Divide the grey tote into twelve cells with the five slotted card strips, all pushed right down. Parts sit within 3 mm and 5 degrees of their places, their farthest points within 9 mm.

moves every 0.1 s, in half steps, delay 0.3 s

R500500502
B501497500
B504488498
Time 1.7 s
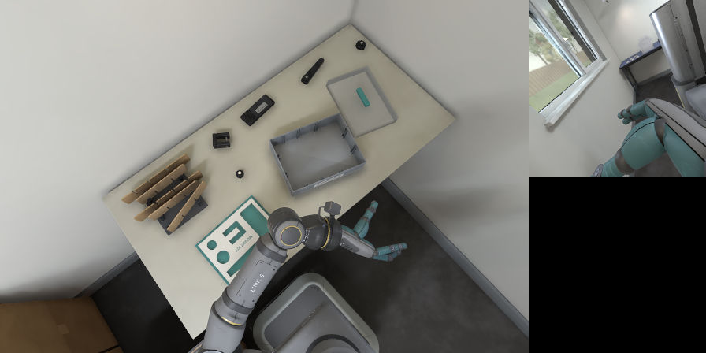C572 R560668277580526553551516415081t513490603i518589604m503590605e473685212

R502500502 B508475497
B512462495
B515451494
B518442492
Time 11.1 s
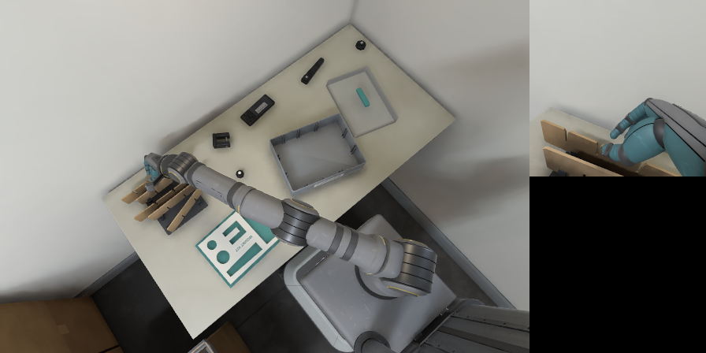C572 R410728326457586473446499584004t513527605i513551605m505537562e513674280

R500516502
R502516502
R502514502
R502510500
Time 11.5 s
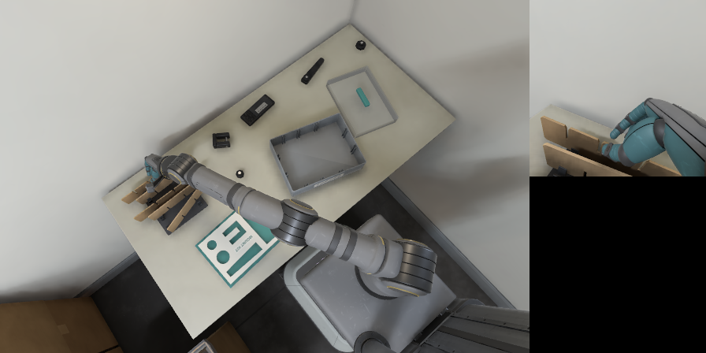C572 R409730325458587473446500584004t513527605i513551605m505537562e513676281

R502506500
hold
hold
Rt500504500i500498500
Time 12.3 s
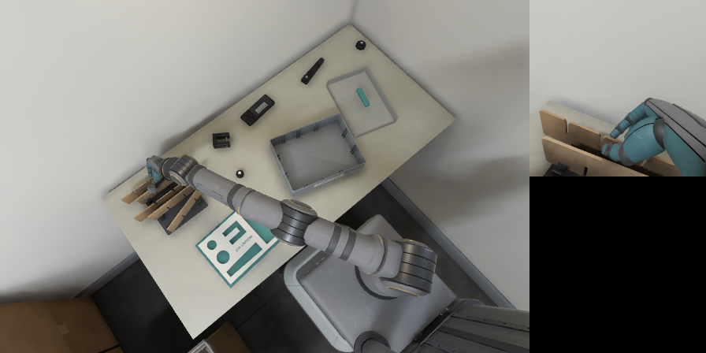C572 R409733325458587473446500584002t513529605i513550605m505537562e513678281

Rt500502500
Rt500504498i500497498
Rt500507497i501494497m500500497
R502498502
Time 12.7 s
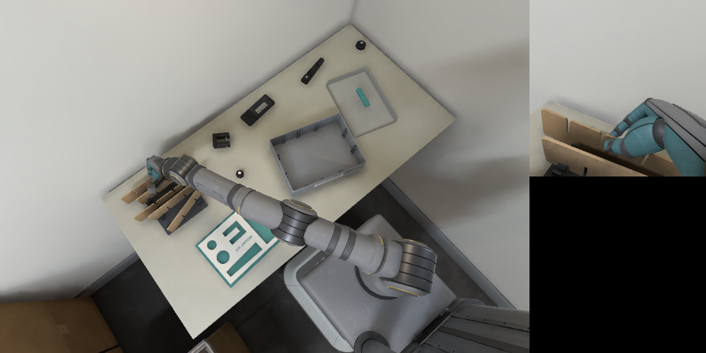C572 R409733325458587473446500584000t513534605i514547606m505537562e513678281

R502492502t501508497i501493498
R502486502t501507498m500500497
R502476500
R502468500m500500497
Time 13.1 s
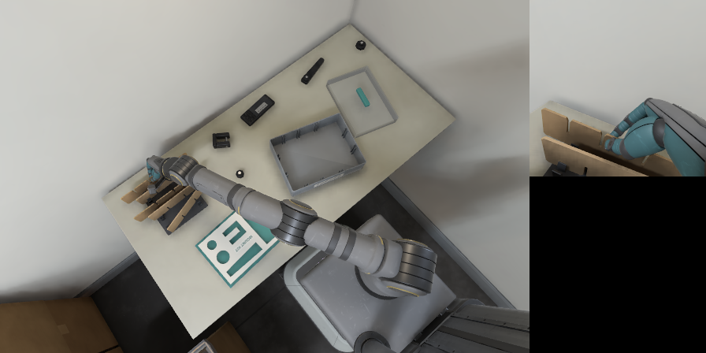C572 R409733325458587473446500584000t513535604i514546605m505537560e513678281

R502454500
R502444502m500500497
R500438502
R500438500
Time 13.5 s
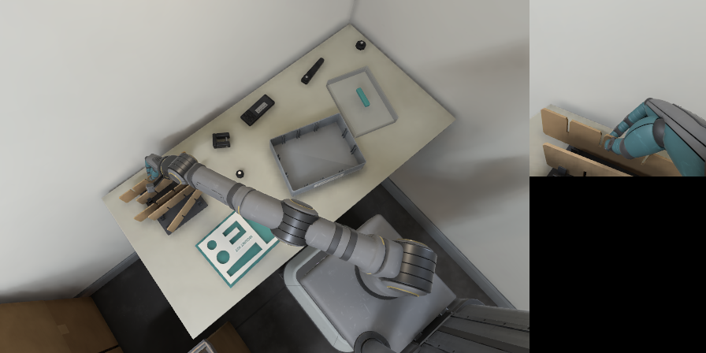C572 R410729325458587473446500584000t513535605i514546605m505537557e513675281

R502446500
R502458500
R502476502
hold
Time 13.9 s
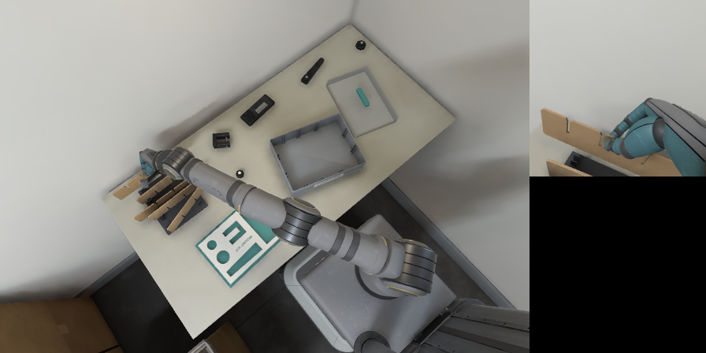C572 R409719325458587473446500584000t513535605i514546605m505537554e514671280

hold
R502498500
hold
hold
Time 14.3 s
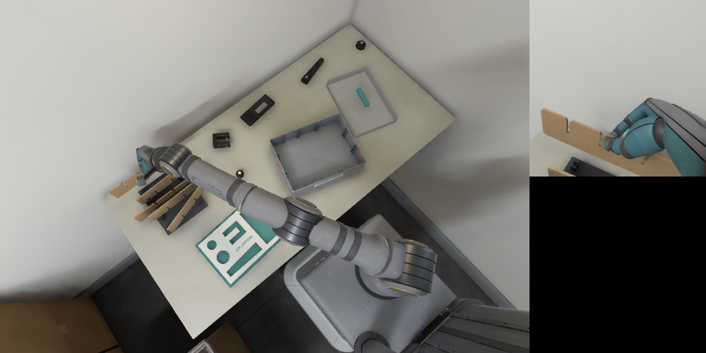C572 R409715326458587473446500584000t513535605i514546605m505537554e514669280

R512498505
R526496507500502500500
R553494514500504500500
R579490520500506500500
R611490527500508500500
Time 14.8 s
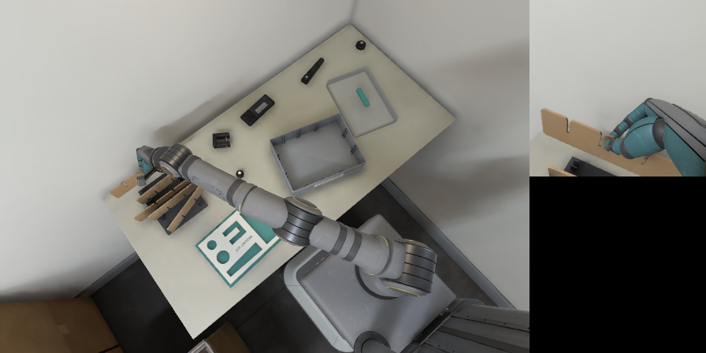C572 R410715326458587473446500584000t513535605i514546605m505537554e514669280

R631490528500510500500
R645494530500510498500
R647496531498510498500
R649496533498510498500
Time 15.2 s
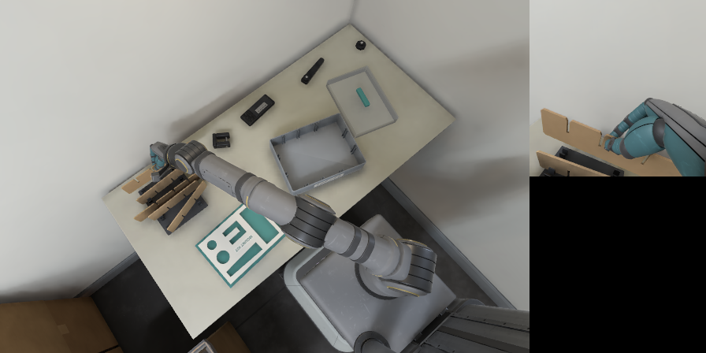C572 R419714328457587475448500585000t513535605i514546605m505537554e520653278

R649498535498510498500
R649498535500510498500
R649500535500510498500
R649502535498510500500
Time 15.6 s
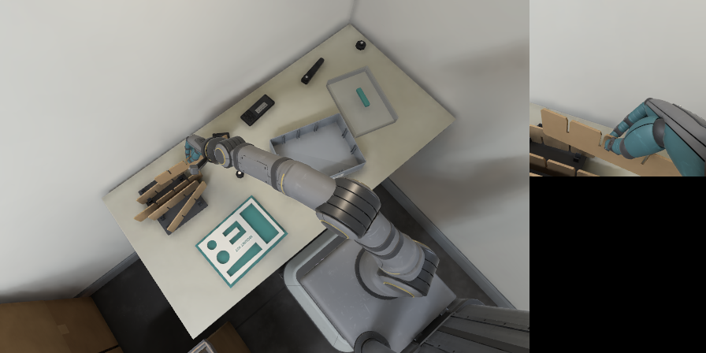C572 R445713333455587478454499589000t513535605i514546605m505537554e536636281

R649502535498510500500
R647504535498510500500
R647504535500510500500
R647506533500510500500
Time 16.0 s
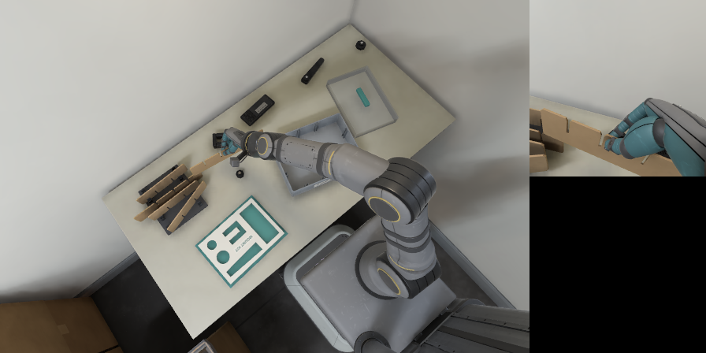C572 R471713339455587481460499592000t513535605i514546605m505537554e555628286

R647506535500510500500
R645508534500510500500
R641512534498510500500
R629516530500510500500
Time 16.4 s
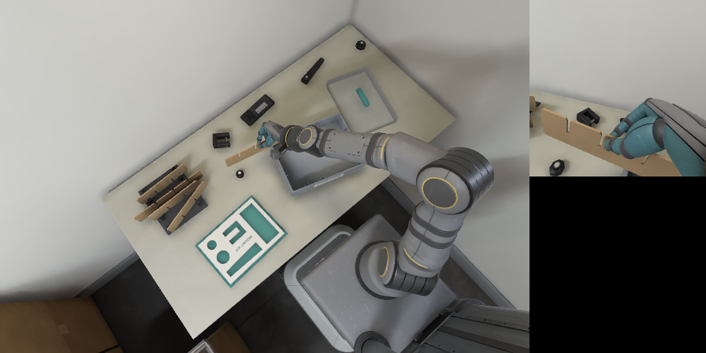C572 R496714344454587484465499594000t513535605i514546605m505537554e577627289

R609516525500508500500
R579514518500506500500
R552510512
R526506507
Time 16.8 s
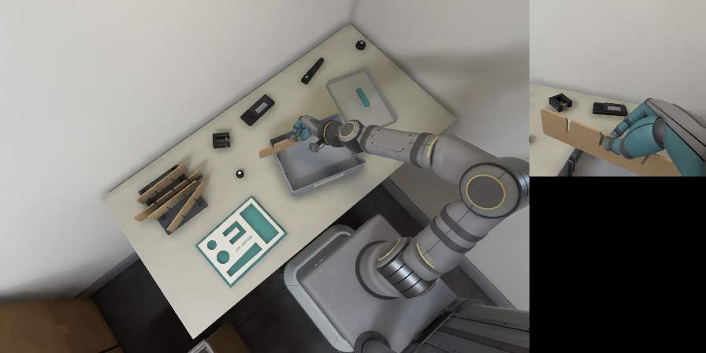C572 R520716350453587486471499596000t513535605i514546605m505537554e594628286

hold
hold
hold
R500500502500502500500
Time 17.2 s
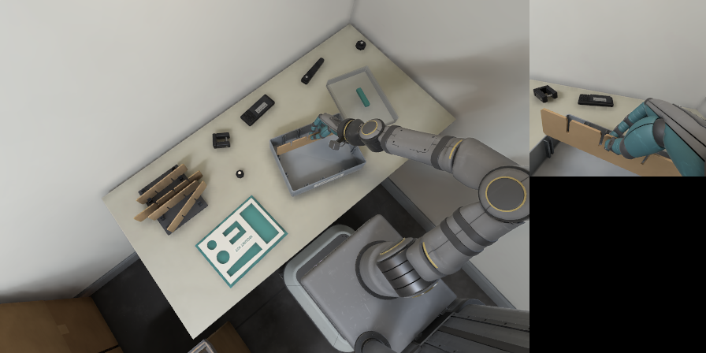C572 R531718352452587488473499596000t513535605i514546605m505537554e601631284

hold
R500502500502500500500
R498504500504498500500
R498508500506498500500
R500510502
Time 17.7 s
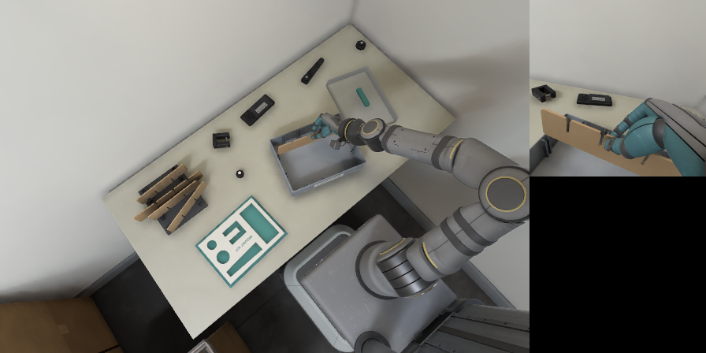C572 R532718352452587488474499597000t513535605i514546605m505537554e601631284

R500510502
R500512500
R498516500
R500520500
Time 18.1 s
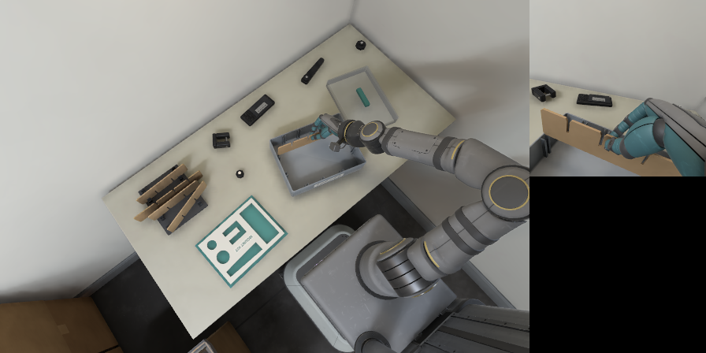C572 R532719352452587490473496596000t513535605i514546605m505537554e603633285

R498518500
hold
hold
hold
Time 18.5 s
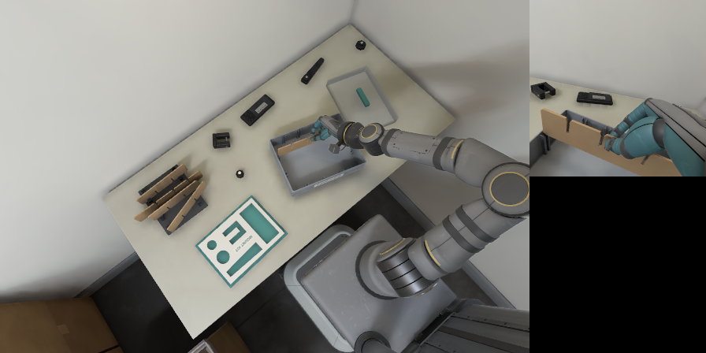C572 R532721352452587490473496596000t513535605i514546605m505537554e605634287

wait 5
R498500502
R498500502500500502500
R498502502498500504500
R500506500498500506500
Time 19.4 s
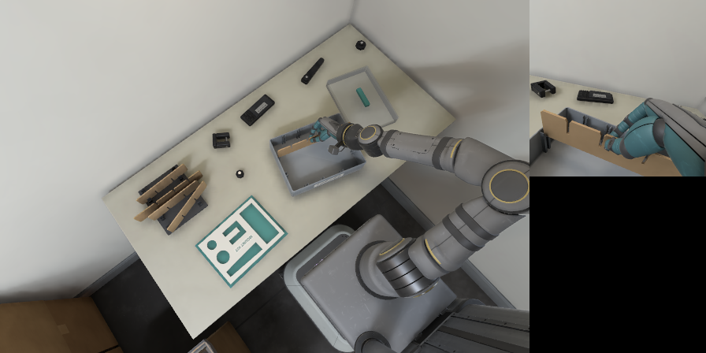C572 R531723352452587490473496596000t513535605i514546605m505537554e606635288

R500510500
R500512502
R500514502
R500514502
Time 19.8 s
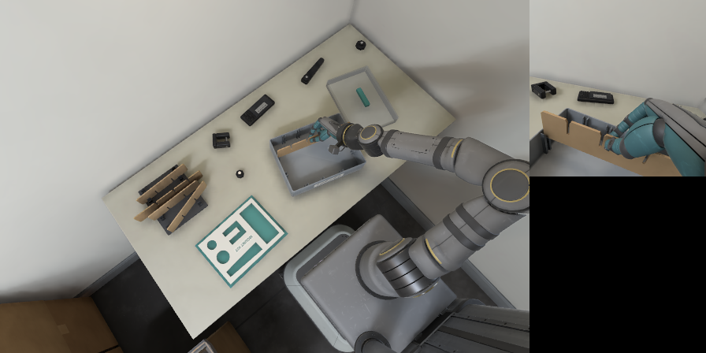C572 R531723352451586490473496596000t513535605i514546605m505537554e607637289

R500514500
R500514500
R500516500
R500516502
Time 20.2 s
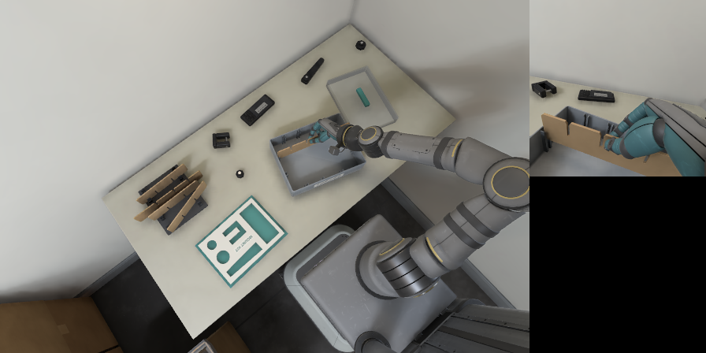C572 R531725352450586489473496596000t513535605i514546605m505537554e609639290

R500516502
R500514502
R500514500
R500514500
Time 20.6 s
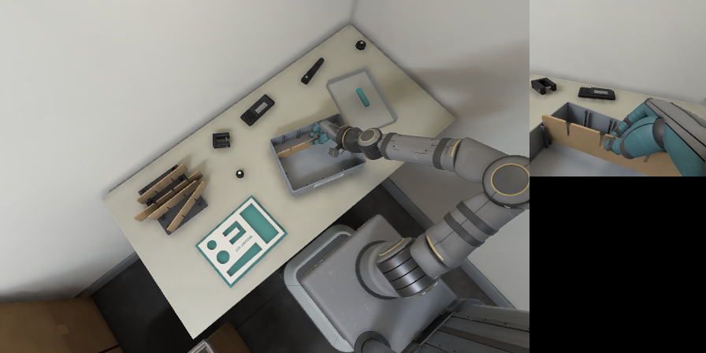C572 R531728352450586489473496596000t513535605i514546605m505537554e610641292

R498516500
R498516502
R498514502
R500514502
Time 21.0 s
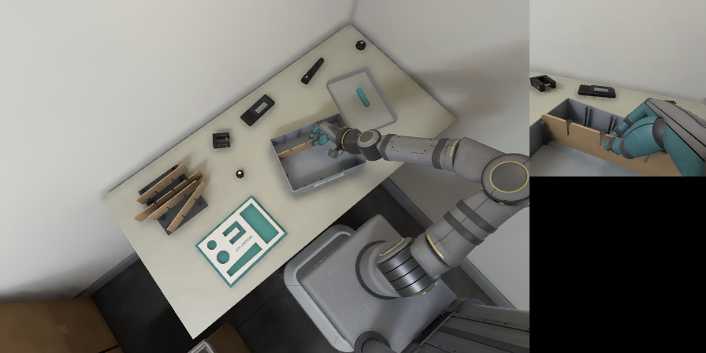C572 R532730352450586489473496596000t513535605i514546605m505537554e611643293

R500514500
R498516500
R498516500
R498516500
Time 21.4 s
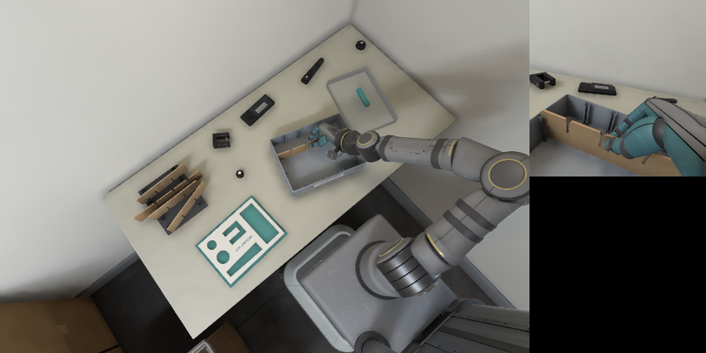C572 R531733352450586490473496596000t513535605i514546605m505537554e612646295

R500514500
R500518500
R498520500
R498524500
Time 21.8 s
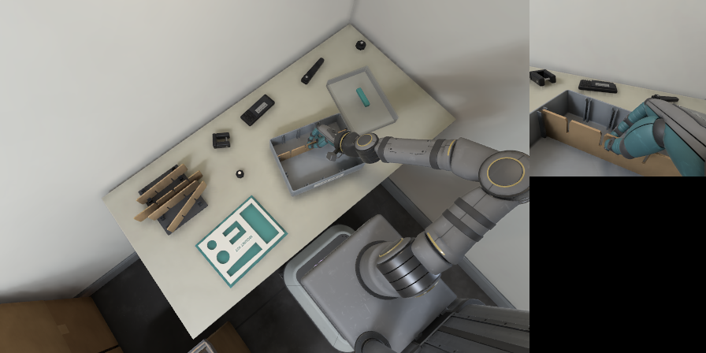C572 R531735352450586490473496596000t513535605i514546605m505537554e613648296

R498524502t498507498
R498524502
R498500502
hold
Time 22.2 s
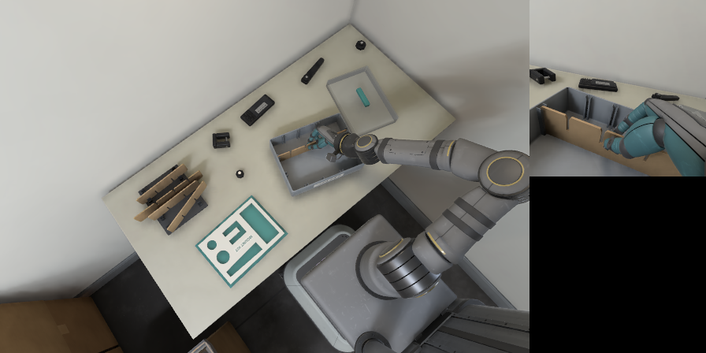C572 R531737352450586490473496596000t514535605i514546605m505537554e613650297

hold
Rt500508497
R500502500
hold
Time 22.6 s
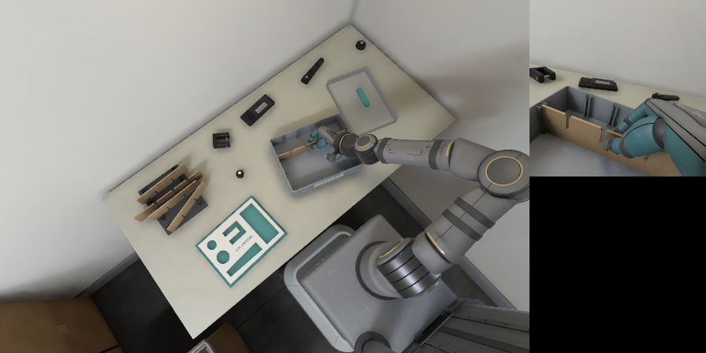C572 R531737352450586490473496596000t514534605i514545605m505537554e613649297

Rt500505499i501496499
Rt500501500i500499500
R500500500t500499500i500501500
Rt500498500i500501500
Rt500498500i500502500
Rt500497500i500503500
Rt499495500i499505500m500500502
R498496502i499503500m500500504
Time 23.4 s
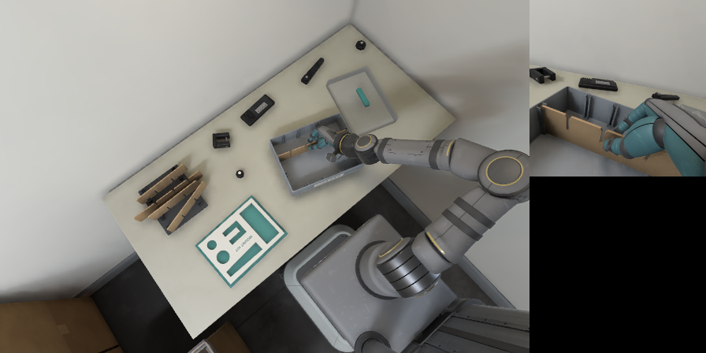C572 R531737352450586489473496596000t514533605i514547606m505537554e613649297

R498490502
R498482502m500500503
R494468498m500500502
R480452493498498502500m500500502
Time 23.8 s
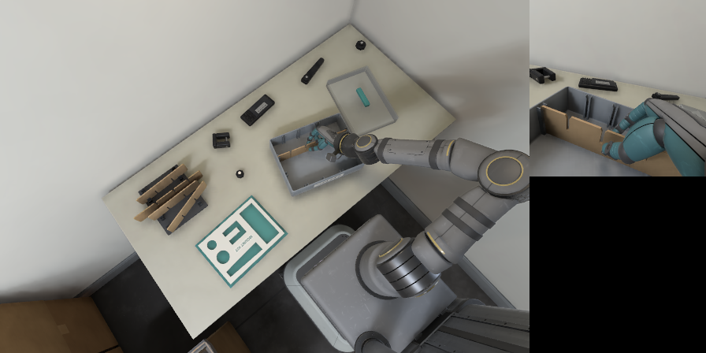C572 R531736352450586489473496596003t513528605i513551606m505537557e613649297

R455442484498496502500m500500502
R417450470498492506500m500500502
R386462459498490508500m500500502
R368476452495490512500m500500502
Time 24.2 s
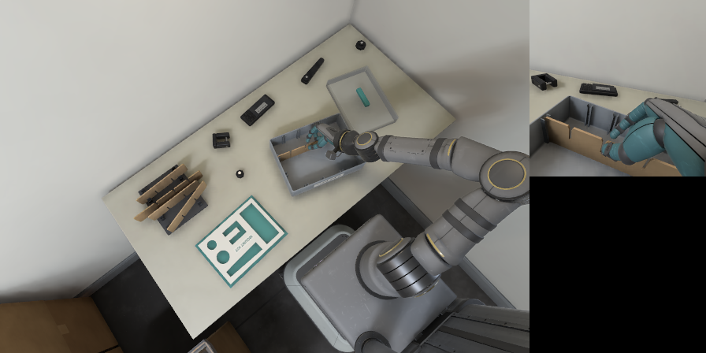C572 R530730351450586489473497596004t513528605i513551606m505537559e611645295

R362484450493490514500
R360490448493490514500
R360492450493488514500e435532559
R360494448493488512500e427534557
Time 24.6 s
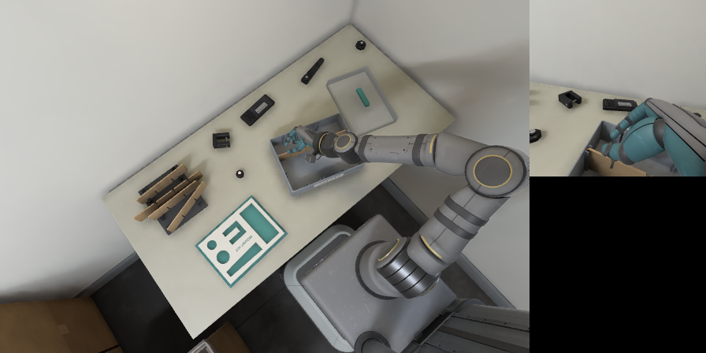C572 R511724344446583484468497595004t513528605i513551606m505537562e602640297

R362496450494488510500e416534550
R362498448496490508500e400524538
R362500450498490504500e387518525
R360500448500490500500e377512509
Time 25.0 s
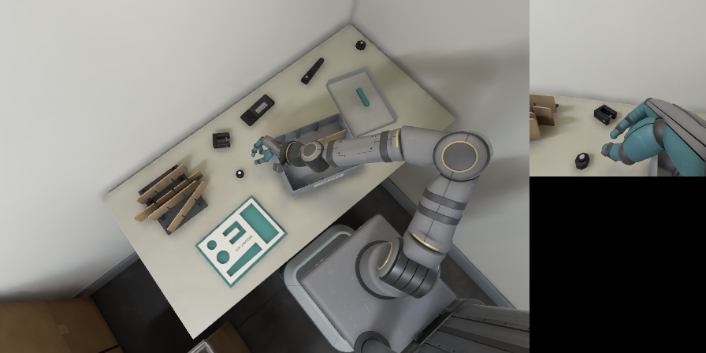C572 R489723337442578478462498593004t513528605i513551606m505537562e591644307

R360500448500490498500
R360504448502488496500
R360506448502488494500
R360510448502488494500e368522456
